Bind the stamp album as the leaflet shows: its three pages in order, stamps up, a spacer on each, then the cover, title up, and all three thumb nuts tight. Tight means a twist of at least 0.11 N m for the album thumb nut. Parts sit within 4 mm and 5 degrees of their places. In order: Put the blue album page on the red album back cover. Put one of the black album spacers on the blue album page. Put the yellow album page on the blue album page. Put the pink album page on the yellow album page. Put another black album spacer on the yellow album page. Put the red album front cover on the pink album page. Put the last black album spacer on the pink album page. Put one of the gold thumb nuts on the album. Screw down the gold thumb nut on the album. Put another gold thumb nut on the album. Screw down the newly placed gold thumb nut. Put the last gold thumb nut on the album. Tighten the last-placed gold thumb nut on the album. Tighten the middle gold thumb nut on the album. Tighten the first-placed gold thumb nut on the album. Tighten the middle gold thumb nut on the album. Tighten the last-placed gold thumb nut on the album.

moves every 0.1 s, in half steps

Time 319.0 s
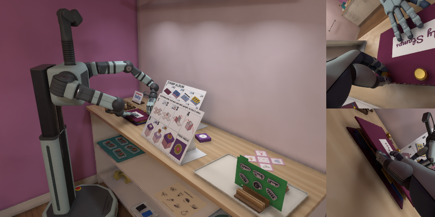C520 R434669651513598515564480574042t557573572i529624576m504632581r481624578e435604559 L474658667499600499532501595009t511471606i518449606m504449606r492466556e434575680

Rt498502500 L500498503503590498500
Rt500501500i500499502 L500496500502590499500
Rt497503499m501492510 L500498500500584500500
Rt498502499 L499498498501572502500
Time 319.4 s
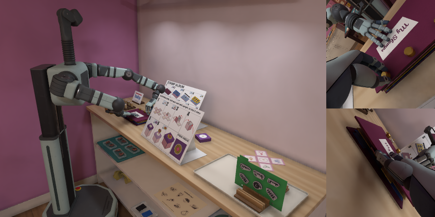C520 R434669651513598515564480574042t558574573i529623577m505633581r481624578e435603559 L475658667500600500582500557009t511470606i518448606m504448606r492466556e435586676

L499496498501548502500
Ri500499501m501491510 L497496500502522499500
hold
Rm501491510
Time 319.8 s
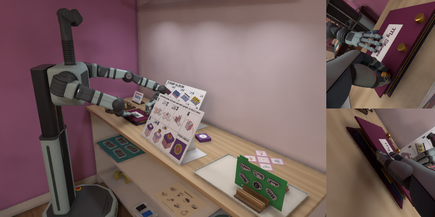C520 R434669651513598515564480574041t557574572i529623578m505632582r481624578e435603559 L475658667500600500593500537009t511470606i518448606m504448606r492466556e436587672

Lt499494498m500508497
Rt498502500 Lt499497499i500503499m500504498
L496498498500498500500t500499500i500499500m501500500
Lt500499500m500499500
Rt498501500 Lt500500499i500499500m500499500
